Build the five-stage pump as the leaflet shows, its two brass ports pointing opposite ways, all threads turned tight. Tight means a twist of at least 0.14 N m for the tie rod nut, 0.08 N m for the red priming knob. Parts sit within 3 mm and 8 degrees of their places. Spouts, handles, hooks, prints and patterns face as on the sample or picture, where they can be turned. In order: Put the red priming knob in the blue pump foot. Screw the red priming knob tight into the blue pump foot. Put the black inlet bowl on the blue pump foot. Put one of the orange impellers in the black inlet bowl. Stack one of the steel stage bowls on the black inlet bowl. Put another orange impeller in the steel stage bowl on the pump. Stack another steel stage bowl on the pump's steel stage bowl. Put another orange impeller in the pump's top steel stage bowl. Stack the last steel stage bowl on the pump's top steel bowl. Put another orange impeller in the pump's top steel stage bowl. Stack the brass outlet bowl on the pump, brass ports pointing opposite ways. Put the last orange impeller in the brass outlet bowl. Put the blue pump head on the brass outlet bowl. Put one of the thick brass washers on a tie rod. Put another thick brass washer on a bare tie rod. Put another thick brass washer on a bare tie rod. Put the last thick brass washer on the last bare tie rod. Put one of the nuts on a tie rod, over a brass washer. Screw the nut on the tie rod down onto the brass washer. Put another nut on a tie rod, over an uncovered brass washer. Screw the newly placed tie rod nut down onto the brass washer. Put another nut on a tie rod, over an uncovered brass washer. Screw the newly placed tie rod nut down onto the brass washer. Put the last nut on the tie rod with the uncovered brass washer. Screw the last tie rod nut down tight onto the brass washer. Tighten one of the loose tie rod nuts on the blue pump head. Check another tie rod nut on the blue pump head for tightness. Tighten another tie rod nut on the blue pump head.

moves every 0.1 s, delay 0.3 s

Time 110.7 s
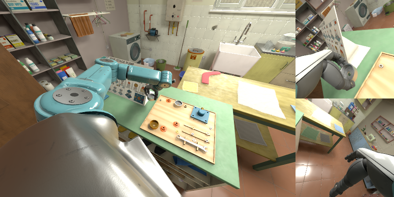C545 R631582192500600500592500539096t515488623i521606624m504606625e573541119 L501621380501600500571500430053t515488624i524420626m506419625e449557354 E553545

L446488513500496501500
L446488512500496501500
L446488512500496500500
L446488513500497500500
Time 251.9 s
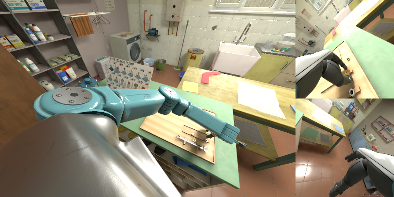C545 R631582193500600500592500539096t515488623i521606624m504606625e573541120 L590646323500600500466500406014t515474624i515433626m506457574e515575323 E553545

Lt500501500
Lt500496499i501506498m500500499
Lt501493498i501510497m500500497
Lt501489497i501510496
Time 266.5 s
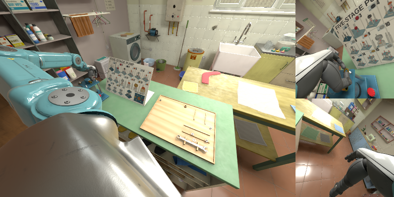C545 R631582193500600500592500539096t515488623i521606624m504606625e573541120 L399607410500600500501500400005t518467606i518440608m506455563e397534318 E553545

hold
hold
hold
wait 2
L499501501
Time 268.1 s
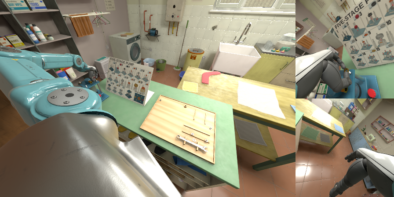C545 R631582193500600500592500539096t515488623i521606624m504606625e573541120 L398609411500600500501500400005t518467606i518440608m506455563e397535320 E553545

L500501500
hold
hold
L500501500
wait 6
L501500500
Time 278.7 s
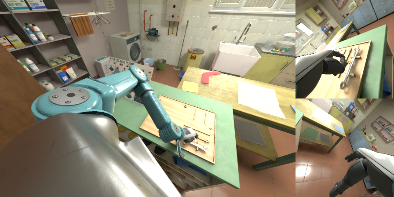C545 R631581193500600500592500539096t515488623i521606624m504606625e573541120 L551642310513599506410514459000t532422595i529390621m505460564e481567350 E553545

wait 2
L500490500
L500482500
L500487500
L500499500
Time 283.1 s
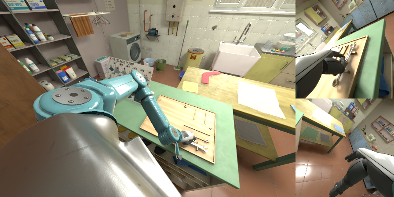C545 R631582193500600500592500539096t515488623i521606624m504606625e573541120 L551650310513599506410514459000t532422595i529390622m505460564e481571348 E553545

L502485501
L500478500
L500477500
L500481500e500487505
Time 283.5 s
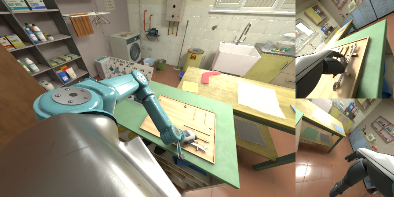C545 R631582193500600500592500539096t515488623i521606624m504606625e573541120 L553648310513599506410514459000t532422595i528391622m505460564e483570348 E553545

L500489500
hold
hold
hold
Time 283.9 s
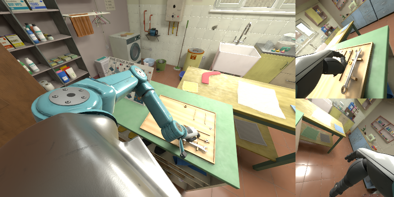C545 R631581193500600500592500539096t515488623i521606624m504606625e573541120 L553639311512599506410514459000t532422595i529390622m505460564e482566350 E553545

Lt500501501i499500500
Lt499513514i496501501m500499501
Lt495539528i491502501m501499505
Lt489572530i490503502m501499506
Lt486573517i491503501m501498508
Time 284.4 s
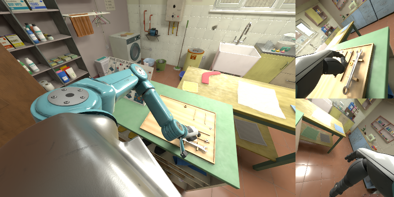C545 R631581193500600500592500539096t515488623i521606624m504606625e573541120 L553638311512599506410514459000t533422595i529390622m505460564e482565350 E553545

Lt486557502i494503501
Lt492530495m500498504
hold
Lt499505498
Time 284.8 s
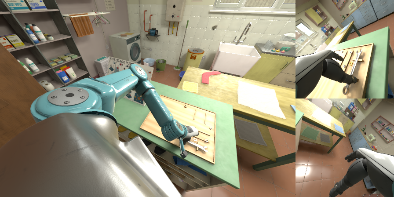C545 R631581193500600500592500539096t515488623i521606624m504606625e573541120 L553638311512599506410514459051t521492627i518393623m506458571e482565350 E553545

hold
Lt499501500
hold
hold
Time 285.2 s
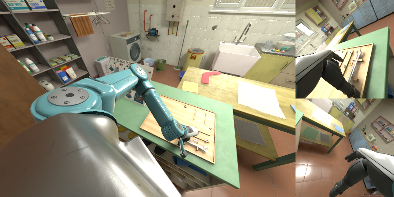C545 R631581193500600500592500539096t515488623i521606624m504606625e573541120 L553639311512599506410514459071t516512623i515395624m506457574e482565350 E553545

hold
hold
L501500499500505500500t500495502i500509502
L502501498500510501500t500490502i500515502
L503501498500515501500t500489501i500516498
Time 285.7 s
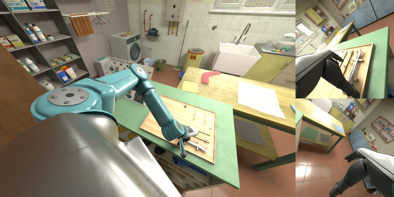C545 R631581193500600500592500539096t515488623i521606624m504606625e573541120 L553638311512599506410514459072t515512623i515395624m506457574e482565350 E553545

L503501498499517501500t500488500i500511494
L503501498499518501500t500491497i500510487
L504502498500518501500t500490491i501511484e501486503
L506502499500518501500t501487483i501510488
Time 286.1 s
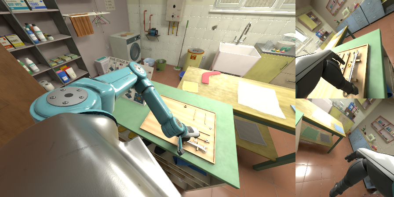C545 R631581193500600500592500539096t515488623i521606624m504606625e573541120 L554639310512599504404513474053t515502625i515411624m506457574e481563351 E553545

L507502499500518502500i501510494
L507502499500518502500t501490490i501509499
L507502500500519502500t501490496i501505500
L509503502500518503500t500492499i500501500
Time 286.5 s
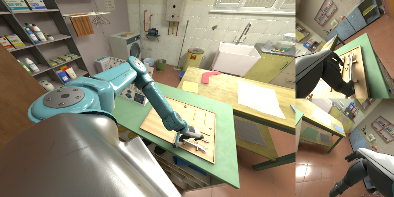C545 R631582193500600500592500539096t515488623i521606624m504606625e573541120 L556640309511599501401511500032t516487613i516424608m506457574e481558352 E553545

L512503503500518503500t499499499i500503499
L517504506500518504500t500502500i500502500
L521504510501516505500t500500499
L522503513502510504500t501497500
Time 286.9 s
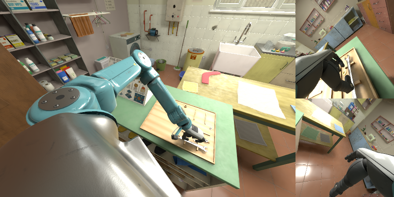C545 R631582193500600500592500539096t515488623i521606624m504606625e573541120 L559641309507600499404507527018t517477607i517430608m506457574e486551352 E553545

L519502512502505503500t501495500
L510501508501502502500t500499500i500501500
L504500503t500498499i501503499m500500499
L500501500500500501500t500501500i500501500m500500501
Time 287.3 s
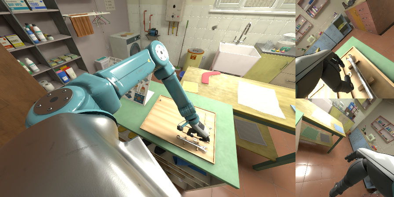C545 R631582193500600500592500539096t515488623i521606624m504606625e573541120 L567643314501600500411501545017t517477606i517432608m506457574e502541345 E553545

Lt500498499i500502499m500500499
L500500500t500499500i499498500m500500501
hold
hold
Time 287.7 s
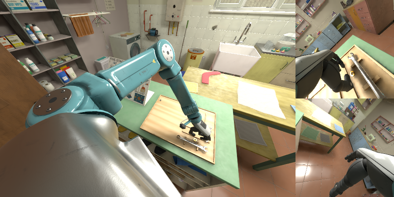C545 R631582193500600500592500539096t515488623i521606624m504606625e573541120 L569643315499600500411499546014t517475606i518434607m506457574e507539341 E553545

L497509499
L495518497
L496521497
L498517499
L500510500
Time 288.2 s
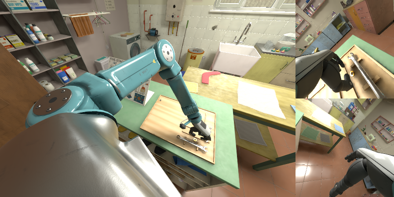C545 R631582193500600500592500539096t515488623i521606624m504606625e573541120 L569644315499600500411499546014t517474606i517432607m506457574e507540341 E553545

hold
hold
hold
hold
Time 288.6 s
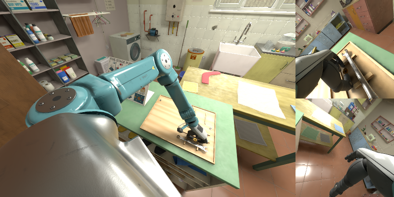C545 R631582193500600500592500539096t515488623i521606624m504606625e573541120 L568651314499600500411499546014t517474606i517432607m506457574e506547342 E553545

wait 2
Lt501496500i501505500
hold
Lt501496500
Lt500497500i500505500
hold
Lt500498500i500505500
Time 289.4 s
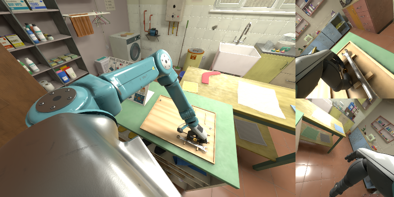C545 R631582193500600500592500539096t515488623i521606624m504606625e573541120 L568651314499600500411499546009t518471606i518436607m506457574e506547342 E553545

Lt500498500i501505500
Lt500499500i500500501
L500501500t500500499i500501499m500500499
Lt500497498i500503497m500500497
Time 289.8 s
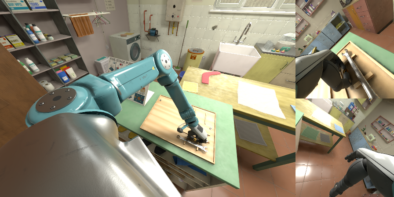C545 R631582193500600500592500539096t515488623i521606624m504606625e573541120 L568651314499600500411499546005t518468606i518440608m506457574e506547342 E553545

Lt501496498i501505497
Lm500500497
L500501500t500495498i501507497m500500497
Lm500500497
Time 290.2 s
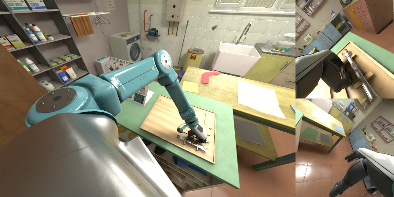C545 R631582193500600500592500539096t515488623i521606624m504606625e573541120 L568651314499600500411499546004t518468606i518440608m506457573e506547342 E553545

Lm500500497
hold
Lm500500497
hold
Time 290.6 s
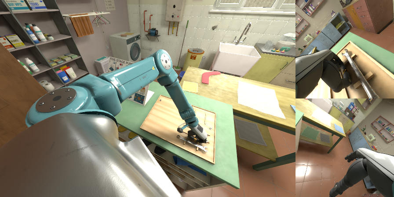C545 R631582193500600500592500539096t515488623i521606624m504606625e573541120 L568651314499600500411499546004t518468606i518440608m506457569e506547342 E553545

hold
L500489500m500499497
L498476500
L492464504500496499500
L484461509500491500500
